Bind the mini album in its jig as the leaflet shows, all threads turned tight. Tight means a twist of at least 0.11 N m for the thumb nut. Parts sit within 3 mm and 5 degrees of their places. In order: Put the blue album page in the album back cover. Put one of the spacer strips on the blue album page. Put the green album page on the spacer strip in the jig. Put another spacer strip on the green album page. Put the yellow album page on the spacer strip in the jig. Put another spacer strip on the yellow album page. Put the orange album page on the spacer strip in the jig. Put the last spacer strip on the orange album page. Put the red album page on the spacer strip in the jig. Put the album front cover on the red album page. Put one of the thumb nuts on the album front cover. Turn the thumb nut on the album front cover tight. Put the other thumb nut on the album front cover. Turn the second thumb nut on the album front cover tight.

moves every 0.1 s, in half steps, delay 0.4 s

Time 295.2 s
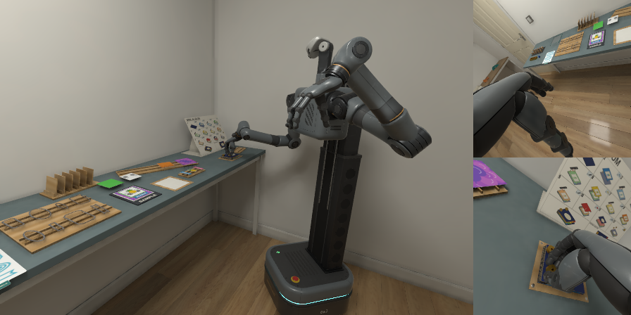C516 R492604644500600500429499570012t517535622i525561624m506563624r486543556e597577639 L554521422499600500597501525096t517513622i529394623m506393625r482393621e642535438

R500504500
R500504500
hold
hold
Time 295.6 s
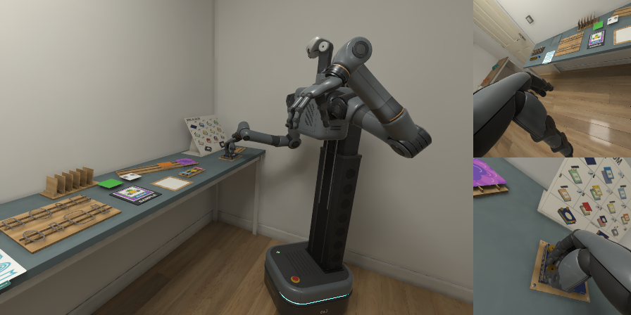C516 R492605644500600500429499570011t517535622i525561624m506563624r486543556e598577639 L554521422499600500597501525096t517513622i529394623m506393625r482393621e642535438

hold
R499500501500518500500t502519493i499491497
R497500500500538500500
R496500499500556500500
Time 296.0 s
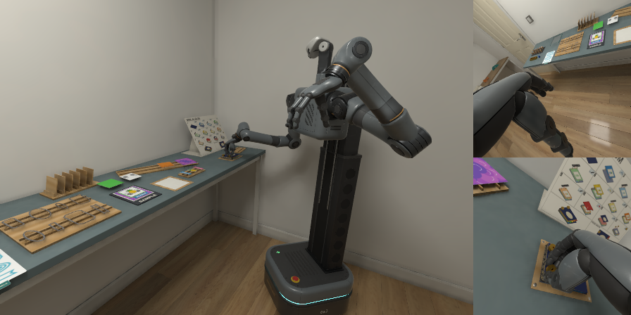C516 R492606644500600500429499570012t517534622i525561624m506563624r486543556e598577639 L554521422499600500597501525096t517513622i529394623m506393625r482393621e642535438

R497500500501568499500t503523491i499490496m500487494e443518452
R497500500501562499500t503526489i499488495m500485493
R497500500500548500500t504529487i499487495m500484492
R499500501499528499500
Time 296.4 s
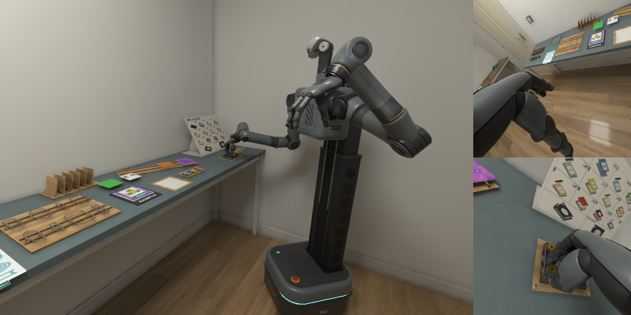C516 R492606644499600500443499582012t517534623i525561624m506563624r486543556e592580633 L554521422499600500597501525096t517513622i529394623m506393625r482393621e642535438

hold
Rt503523491i499491497m500487494
Rt503519493i500493498m500488495
Rt502514495i500495498m500491496
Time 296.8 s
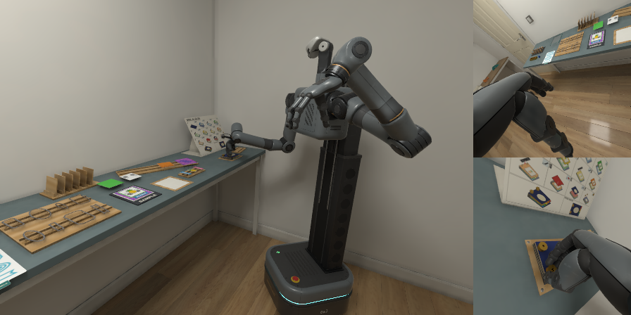C516 R492606644500600501481499598011t517534622i525560623m506563623r486543556e583582625 L554521422499600500597501525096t517513622i529394623m506393625r482393621e643535438

Rt501505499i500498499m500497499
R500498500500496500500t499500500i500500499m500501500
R501498501500474500500t500499500i500501500m500501500
R504498501500446500500t500499500i500501500m500502500
R506498503500422500500t500499499i500502500m500502500e570478566
R506498503499404501500t500498499i500503500m500503500
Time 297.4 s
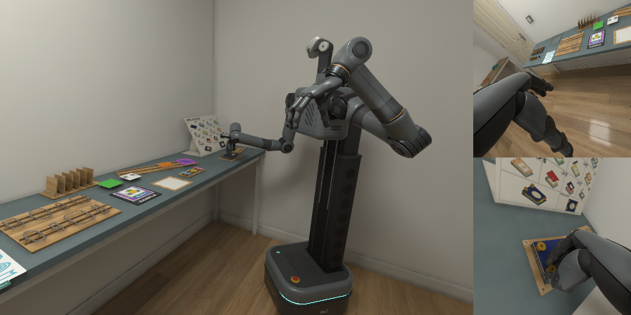C516 R492606644500600501482499598013t517533623i525561624m506563623r486543556e583582625 L554521422499600500597501525096t517513622i529394623m506393625r482393621e643535438

R504500504499394501500i500501500m500502500
R503500503499392501500m500499500e563440593
R501500501499392501500t500499500
R501498501499392501500m500498500
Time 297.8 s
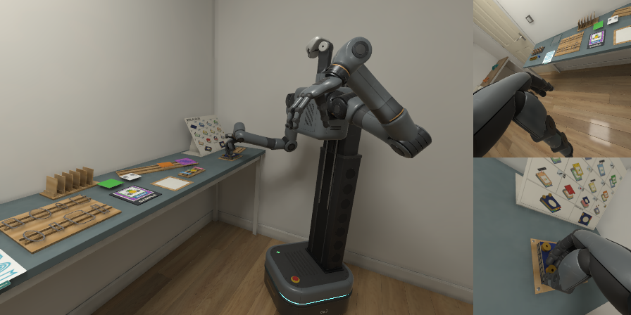C516 R492606644501600501449500586017t517531623i525562623m506566624r486543556e592580633 L554521422500600500597500525096t517513622i529394623m506393625r482393621e643535438

R500498503499392501500
R500498503499394501500r500500501
R499498504499394501500t500498500i500502500r500498504e448406575
R499498504499394499500m500501500
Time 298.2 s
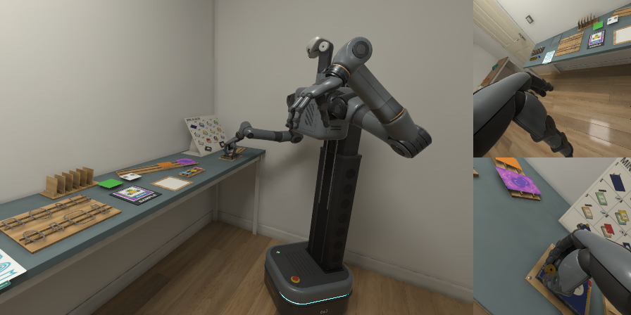C516 R493606645501600501401501514020t517529622i525564623m506566624r486543556e605563658 L554521422499600500597501525096t517513622i529394623m506393625r482393621e642535438

R497496503497392500500r500499502e418466523
R496494499497396500500
R496496499497410500500t500500501i500500501r500500502
R497496500497430500500t500499501i500501501m500501501r500499504
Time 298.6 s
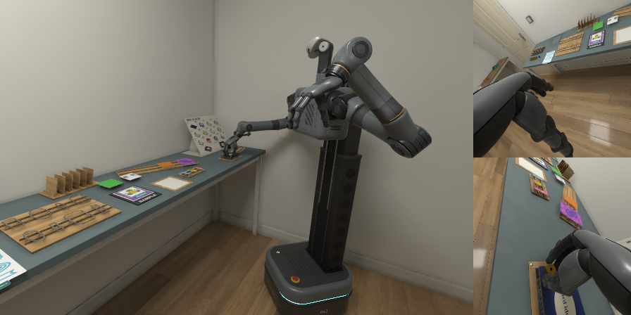C516 R493606645500600502421501439021t517528622i525565624m506565624r487542559e595544674 L554521422499600500597501525096t517513622i529394623m506393625r482393621e642535438

R500498500500460500500i500501501r500499505
R500498500i500501500r500499504
Ri500501500r500500503
hold
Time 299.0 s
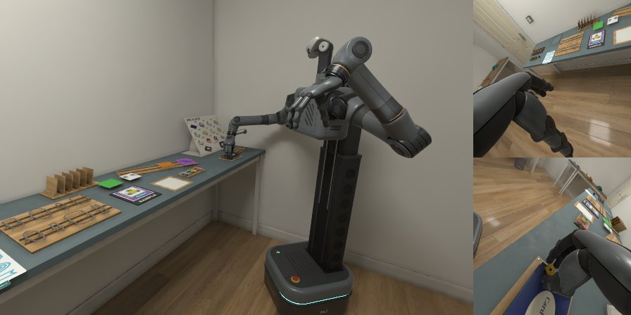C516 R492606645500600501479501402023t517527623i525566624m506566624r487541561e579543674 L554521422499600500597501525096t517513622i529394623m506393625r482393621e643535438

Rt500502500i500498500m500497500
R500502500t500505500i500496500m500495500
R500504500i500495500m500495500
R500504500t500504500i500495500m500495500
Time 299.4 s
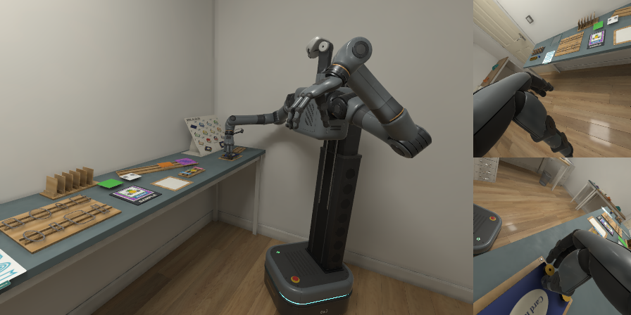C516 R492606645500600501490501400025t517526623i525567625m506567625r487540566e577542674 L555521422499600500597501525096t517513622i529394623m506393625r482393621e643535438

R500502500t500499500i500499500m500499500
R500502500t501511497i500495498m500495498r500500499
R500504500500504500500t503523492i499489496m500490495r500500497
R499504501499526499500t503526490i499487495m500489494
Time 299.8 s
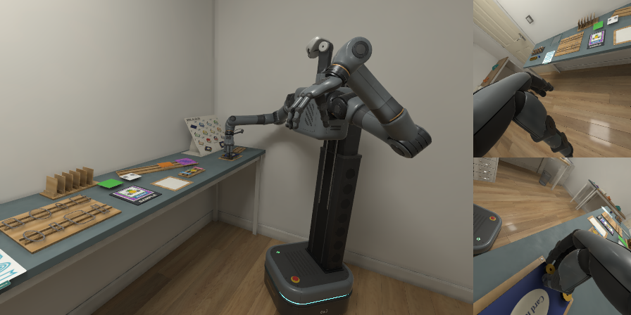C516 R492606645500600501490501400017t517530623i525563625m506562625r487540566e577543674 L554521422499600500597501525096t517513622i529394623m506393625r482393621e643535438

R500504500500554500500t503524491i499488496r500500497
R503504500500580500500t504526489i499486495m500489495r500500497
R503504500500598500500t504528488i499485495m500488495r500500497
R503504500500604500500m500488494r500500497
R503504500500604500500t504525490i499486495m500489495r500500497e575532478
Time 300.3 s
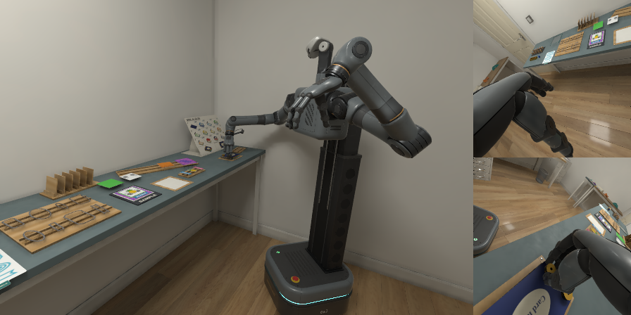C516 R492606645500600501482501402012t516533623i525562624m506559623r487540564e579543674 L554521422499600500597501525096t517513622i529394623m506393625r482393621e643535438

R501502499499602501500t504523491
R500502497500602503500t503520493i499488496m500491496r500501498e551594426
R500502497501604501500t503519493i499489496m500492496
R499502499500606500500t503518494r500501499
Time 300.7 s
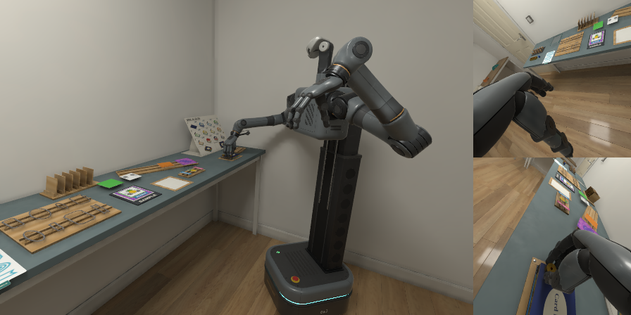C516 R492607645501600501425501434011t516534622i525562624m506560624r487540560e595543675 L555521422499600500597501525096t517513622i529394623m506393625r482393621e643535438

R499502499500608500500t503517494i499490497m500493497r500501499
R499502499500608500500t503518494r500501499
R499502499501608499500t503519493r500501499
R499502499501608499500e423548416
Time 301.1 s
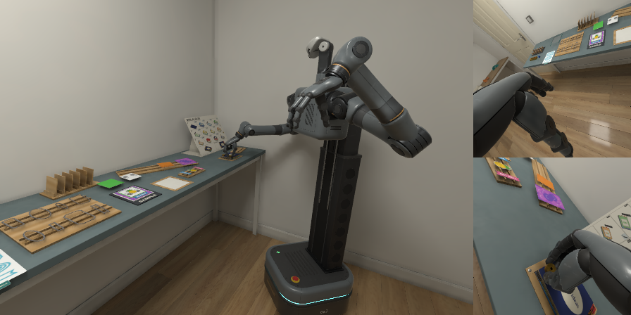C516 R493607645500600501401500513012t516533623i525562624m506560624r487541557e605565656 L555521422499600500597501525096t517513622i529394623m506393625r482393621e643535438

R499502499501594499500
R499502499501576499500t503520492i499489496m500492496
R499502499501546499500
hold
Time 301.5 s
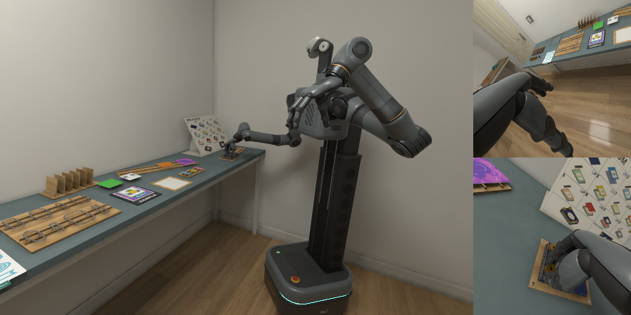C516 R493607645500600500433500574012t517533623i525562624m506560624r486542556e597577640 L555521422499600500597501525096t517513622i529394623m506393625r482393621e643535438

Rt504522492i499488496m500490496
Rt504521492m500491496
Rt503514496i499492498m500494498
Rt501506498i500497499m500498499
